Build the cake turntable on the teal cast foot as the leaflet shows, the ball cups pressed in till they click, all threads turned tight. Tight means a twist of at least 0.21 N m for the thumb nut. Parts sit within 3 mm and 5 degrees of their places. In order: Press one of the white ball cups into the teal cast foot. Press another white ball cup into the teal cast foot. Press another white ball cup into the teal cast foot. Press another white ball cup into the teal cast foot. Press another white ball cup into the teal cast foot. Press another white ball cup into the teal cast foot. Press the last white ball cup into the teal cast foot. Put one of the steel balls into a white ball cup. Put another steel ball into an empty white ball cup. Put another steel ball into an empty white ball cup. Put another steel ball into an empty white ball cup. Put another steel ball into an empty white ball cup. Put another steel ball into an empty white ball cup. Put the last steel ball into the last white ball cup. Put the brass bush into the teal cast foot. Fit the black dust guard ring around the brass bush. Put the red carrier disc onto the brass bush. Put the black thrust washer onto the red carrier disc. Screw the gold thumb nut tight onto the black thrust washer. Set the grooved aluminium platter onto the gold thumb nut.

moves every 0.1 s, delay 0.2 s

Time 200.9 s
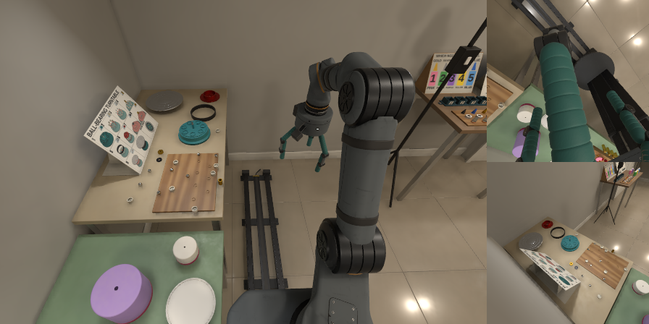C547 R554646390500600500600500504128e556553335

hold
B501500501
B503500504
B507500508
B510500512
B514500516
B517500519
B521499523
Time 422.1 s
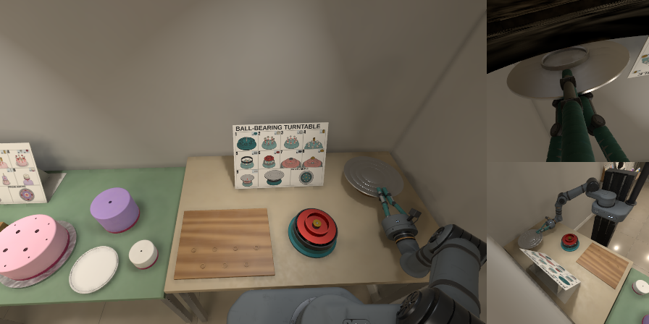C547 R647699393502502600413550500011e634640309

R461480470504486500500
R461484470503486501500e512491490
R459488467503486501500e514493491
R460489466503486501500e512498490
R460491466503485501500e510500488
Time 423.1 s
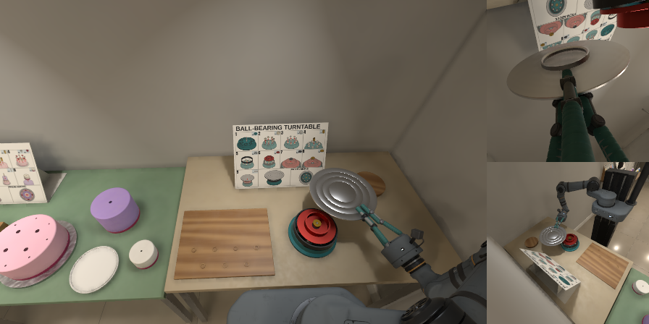C547 R607684359453500588424550459011e646625296

R470498468502489501500e505510489
R476499474502491502500
R481499480502493502500
R489499487502496502500
hold
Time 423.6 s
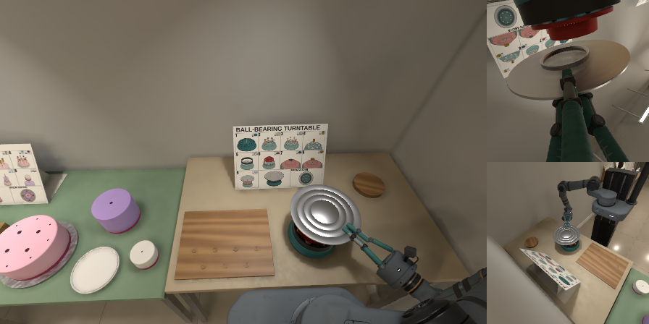C547 R590685340434500575435550443011e649627289

hold
hold
R498509501504499503500
R497518501505500504500
R498520501
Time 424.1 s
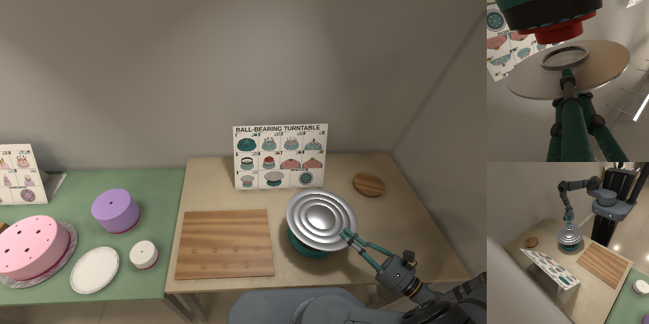C547 R588686338432500574436550442011e649630289

R500515501
R499507499
R499501499
hold
R500498500
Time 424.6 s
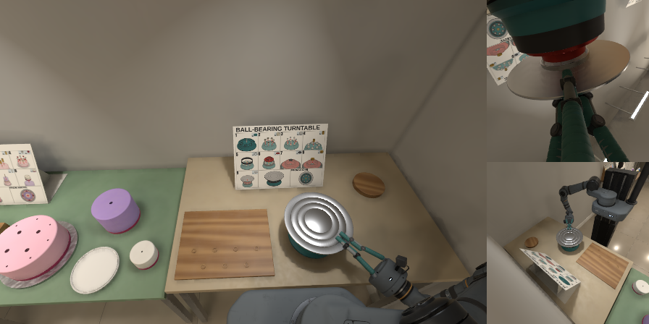C547 R587694339433497574435550443011e647638289

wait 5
R500498499
R500500499501500502500
R500501499500500501500
R500502499
R500502499502500502500
R499503499
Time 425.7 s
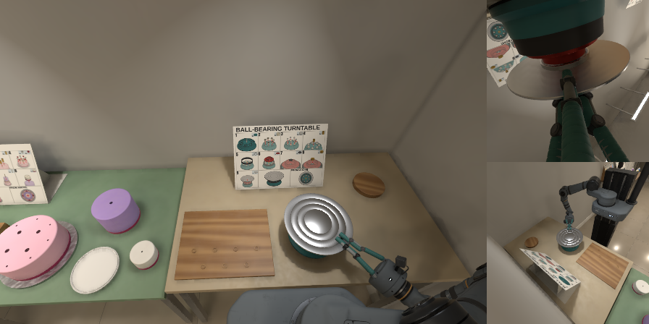C547 R588695338433498574435550442011e647638288

R500503500
R500503500
hold
R499500500
hold
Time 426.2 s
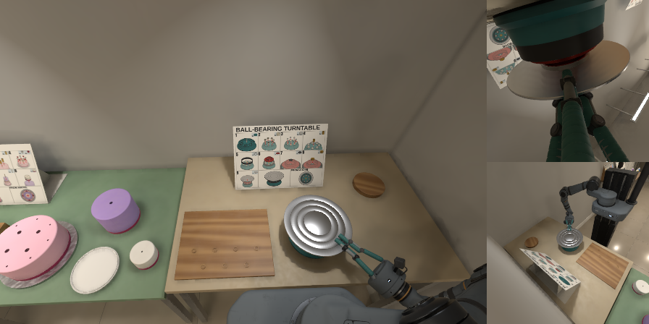C547 R588697338433497574435550442011e646641288

hold
R500499500
R500499500501500501500
hold
hold
R500500500500500500520
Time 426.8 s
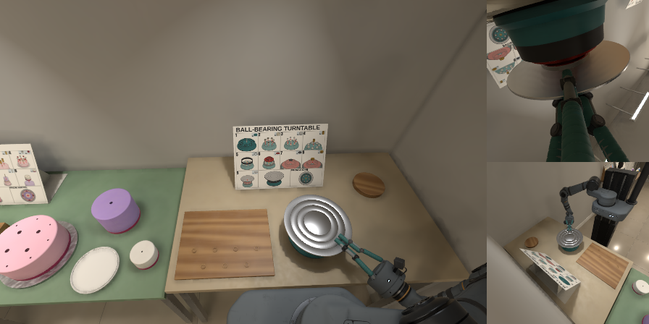C547 R588697339433497574435550443011e646641288

hold
hold
hold
hold
hold
